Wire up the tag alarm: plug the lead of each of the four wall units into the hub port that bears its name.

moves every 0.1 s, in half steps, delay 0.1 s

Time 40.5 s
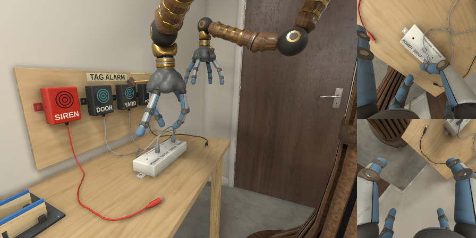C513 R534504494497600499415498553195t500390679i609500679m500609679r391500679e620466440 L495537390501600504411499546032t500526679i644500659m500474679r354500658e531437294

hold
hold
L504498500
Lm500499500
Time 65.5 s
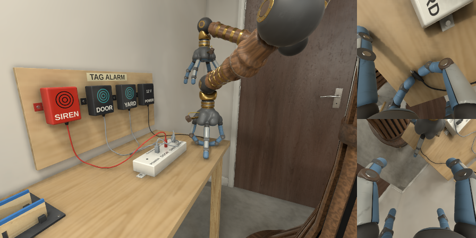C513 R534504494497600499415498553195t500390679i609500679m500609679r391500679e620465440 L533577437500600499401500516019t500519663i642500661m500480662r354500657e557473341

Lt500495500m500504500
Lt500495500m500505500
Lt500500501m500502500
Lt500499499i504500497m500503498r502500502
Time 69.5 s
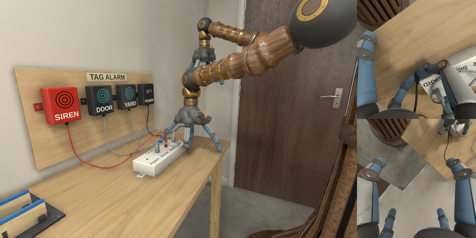C513 R534504494497600499415498553195t500390679i609500679m500609679r391500679e620465440 L511572423495600501481500402008t500513663i630500669m502486662r370500669e572474339

L504476500t500486489i497500502m496519485r503500502
L511450499t500485487i493500504m497522482r507500504
L511418499i492500505r508500505e497494475
L507396496i491500505m500522482r508500505e495494476
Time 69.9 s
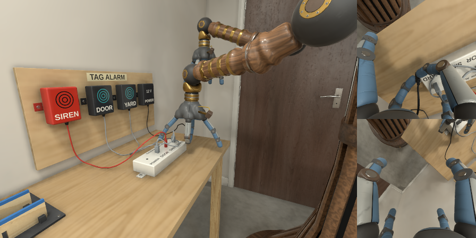C513 R534504494497600499415498553195t500390679i609500679m500609679r391500679e620465440 L512567423495600501481500402006t500512662i628500671m499486662r372500670e572474337

L497384490500504500500i492500504r508500504
L488390479500512500500t500485487i493500503r507500503
L457428450500530500500
L427468420502548499500
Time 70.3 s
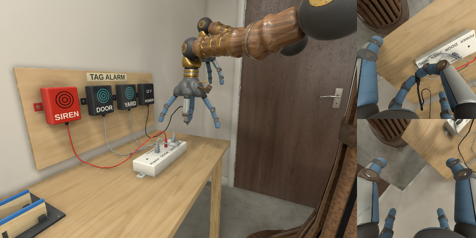C513 R534504494497600499415498553195t500390679i609500679m500609679r391500679e620466440 L510542419494600502474500403006t500512662i617500676m499486662r383500676e571472331

L413490405502556499500e469476446
L411496401501558502500
L411496401502558504500
L414500407502556504500
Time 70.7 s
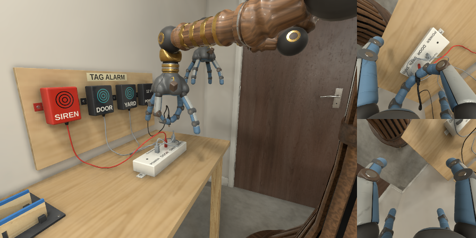C513 R534504494497600499415498553195t500390679i609500679m500609679r391500679e620465440 L491541399496600505436501423006t500512662i616500676m499486662r384500676e565467320

L427514420503548505500
L442532437503538505500
L469558464502522504500
L494578487
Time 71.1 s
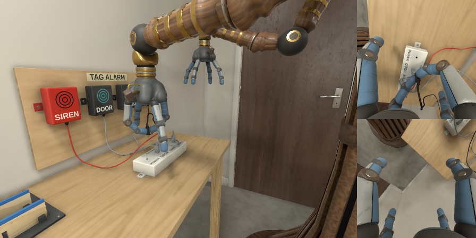C513 R534504494497600499415498553195t500390679i609500679m500609679r391500679e620465440 L475546383496600508415501448006t500512662i616500676m499486662r384500676e556460310

L504574500
L507556501
L507530501
hold
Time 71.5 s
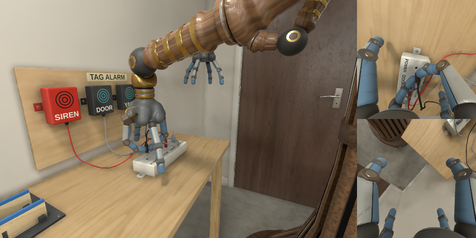C513 R534504494497600499415498553195t500390679i609500679m500609679r391500679e620465440 L475561383496600508414501449006t500512662i616500676m499486662r384500676e555461313

Lt500486489i499500501m500520485r501500501
Lt500490492i497500502m501515490r503500502
Lt500493495i496500502m501510494r504500502
Lt500493494i498500501r502500501
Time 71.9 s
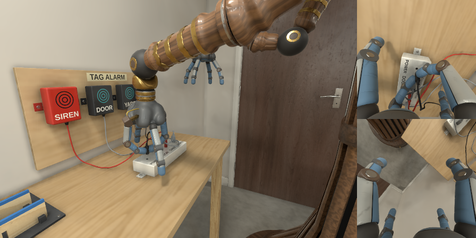C513 R534504494497600499415498553195t500390679i609500679m500609679r391500679e620465440 L475561383496600508414500449006t500512663i615500677m500486662r385500677e556461313

L503498501
Li501500499m500510493r499500499
L502498499498500501500
L503502496
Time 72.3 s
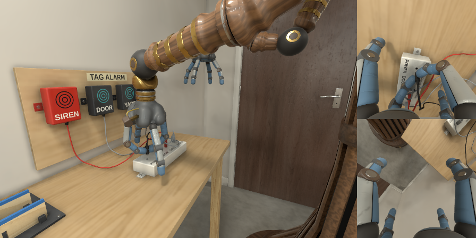C513 R534504494497600499415498553195t500390679i609500679m500609679r391500679e620465440 L475561383496600508414500449006t500512663i614500678m500486663r386500678e556462313

L502506495497500499500
L502508495
L502506499
L502506499
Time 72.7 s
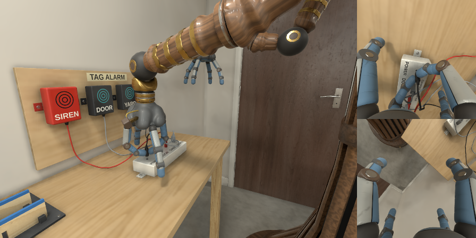C513 R534504494497600499415498553195t500390679i609500679m500609679r391500679e620465440 L475563382496600506414500449006t500512663i614500677m500486662r386500677e555462314

L502506499
hold
hold
Lt500491493i501500500m500513491r499500500
